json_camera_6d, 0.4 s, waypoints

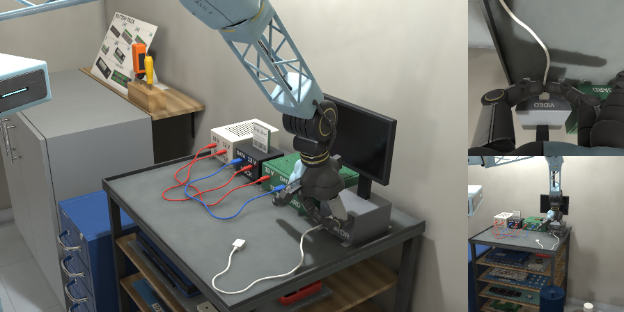R 200 150 1214, 19 81 55, -57 -37 74, 0, tips 0 -15 157, 30 126 156, 0 7 160, -30 125 157. Base. Camera 676, 0 -91 -41
{"arm": {"position": [0.200, 0.150, 1.214], "rotation": [-0.802, 0.449, -0.393, -0.567, -0.368, 0.737], "gripper": 0.000, "thumb": [0.000, -0.015, 0.157], "index": [0.030, 0.126, 0.156], "middle": [0.000, 0.007, 0.160], "ring": [-0.030, 0.125, 0.157]}, "base": [0.000, 0.000, 0.000]}

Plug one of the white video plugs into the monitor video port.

{"arm": {"position": [0.213, 0.145, 1.222], "rotation": [-0.798, 0.456, -0.393, -0.571, -0.366, 0.735], "gripper": 0.000, "thumb": [0.000, -0.013, 0.157], "index": [0.030, 0.126, 0.156], "middle": [0.000, 0.002, 0.158], "ring": [-0.030, 0.127, 0.156]}, "base": [0.000, 0.000, 0.000]}
